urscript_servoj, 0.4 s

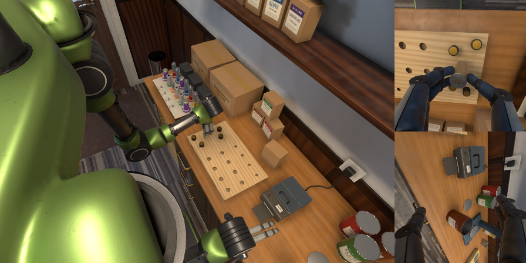R joints 6 -29 141 0 -109 0, 362 -249 206, 68 -7 -73, 73 -8 68, 126, tips 0 -75 146, 12 74 147, -12 74 147. L joints 1 -1 104 -37 -98 -100, 459 285 109, 0 -6 -100, 4 100 -6, 21, tips 0 19 144, 12 -19 146, -12 -20 146. Torso joints 781. Base. Camera 143 -291 996, 25 53 -81, 90 -44 -2
servoj([0.0963, -0.5096, 2.4581, 0.0010, -1.8992, 0.0065]) # right
rq_move(0) # right
set_thumb([0.000, -0.075, 0.146]) # right
set_index([0.012, 0.074, 0.147]) # right
set_middle([-0.012, 0.074, 0.147]) # right
servoj([0.0200, -0.0145, 1.8089, -0.6421, -1.7088, -1.7538]) # left
rq_move(212) # left
set_thumb([0.000, 0.019, 0.144]) # left
set_index([0.012, -0.019, 0.146]) # left
set_middle([-0.012, -0.020, 0.146]) # left
set_torso([0.781])
set_base([0.000, 0.000, 0.0000])

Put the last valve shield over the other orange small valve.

servoj([0.2972, -0.0028, 1.8909, -0.6424, -1.7360, -1.8780]) # left
rq_move(243) # left
set_thumb([0.000, -0.007, 0.132]) # left
set_index([0.012, 0.003, 0.137]) # left
set_middle([-0.012, 0.003, 0.137]) # left
